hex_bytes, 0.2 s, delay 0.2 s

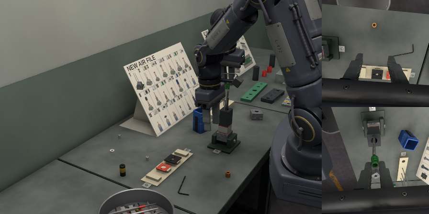R 225 467 1261, 14 97 21, -83 0 55, 14. L 150 542 1082, 7 100 -5, -55 0 -83, 47. Base. Camera 721, -1 41 91, 100 2 0

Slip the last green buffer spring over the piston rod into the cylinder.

8197FC848800800800EB1800800800800800800936800800800
